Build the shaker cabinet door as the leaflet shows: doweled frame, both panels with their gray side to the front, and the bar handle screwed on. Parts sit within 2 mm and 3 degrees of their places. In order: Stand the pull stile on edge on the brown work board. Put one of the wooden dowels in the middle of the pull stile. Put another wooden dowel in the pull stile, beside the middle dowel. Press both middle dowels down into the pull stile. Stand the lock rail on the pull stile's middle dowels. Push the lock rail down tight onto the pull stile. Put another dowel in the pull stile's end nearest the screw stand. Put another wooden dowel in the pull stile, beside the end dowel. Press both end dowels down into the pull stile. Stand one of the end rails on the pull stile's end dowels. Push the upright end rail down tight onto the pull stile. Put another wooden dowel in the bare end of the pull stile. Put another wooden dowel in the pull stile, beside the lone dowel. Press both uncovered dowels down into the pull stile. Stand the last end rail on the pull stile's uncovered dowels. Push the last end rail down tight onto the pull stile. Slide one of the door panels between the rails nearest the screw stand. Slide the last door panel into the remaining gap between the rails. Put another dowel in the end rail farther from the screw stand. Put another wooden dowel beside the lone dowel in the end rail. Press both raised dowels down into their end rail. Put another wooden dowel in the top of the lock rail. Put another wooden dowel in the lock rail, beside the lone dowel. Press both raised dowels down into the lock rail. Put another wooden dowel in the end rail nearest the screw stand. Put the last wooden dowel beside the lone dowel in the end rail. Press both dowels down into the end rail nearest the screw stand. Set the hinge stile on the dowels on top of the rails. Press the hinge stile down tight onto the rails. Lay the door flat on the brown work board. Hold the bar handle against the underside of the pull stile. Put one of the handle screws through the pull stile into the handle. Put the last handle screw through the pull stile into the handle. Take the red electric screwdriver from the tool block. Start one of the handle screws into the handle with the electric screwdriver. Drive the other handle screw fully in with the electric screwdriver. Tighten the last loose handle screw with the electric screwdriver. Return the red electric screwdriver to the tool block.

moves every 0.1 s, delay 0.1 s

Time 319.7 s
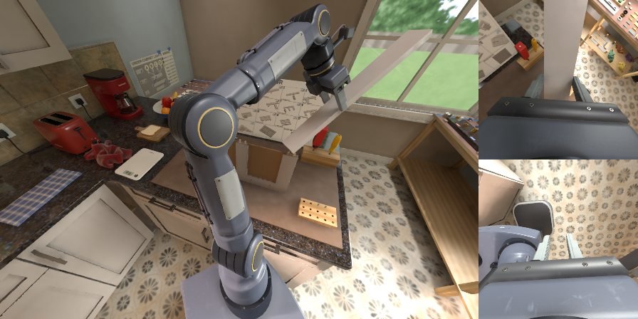C544 R586619180499600500541500409032e530568126 L575556367564576509530485406057e485535309 E565545

L511508488486494489500
L512510489485495490500
L511511490484496491500
L510511491485497493500
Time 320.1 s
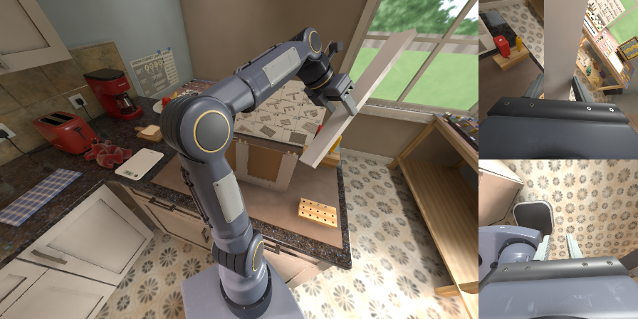C544 R586619180499600500541500409032e530568126 L581560362575566499534460415057e483535307 E565545

L507509492488497494500
L504506495493498496500
L501502497497500498500
hold
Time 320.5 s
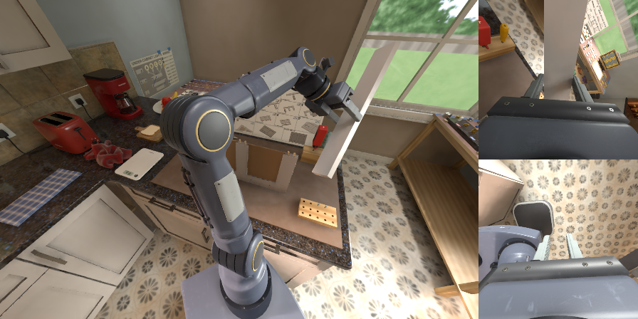C544 R586619180499600500541500409032e530568126 L584564359581559492534443425057e483535307 E565545

L500498500500500499500
hold
hold
B499501501
